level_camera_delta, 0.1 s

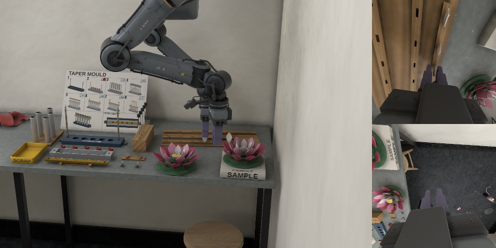R 114 656 1572, 0 100 0, 12 0 -99, 15. L 97 849 2102, -1 97 -23, -2 -23 -97, 14. Base. Camera 898, 0 36 93, 100 -1 0

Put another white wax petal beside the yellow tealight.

R500500500 L500500500500500500486 B500500500
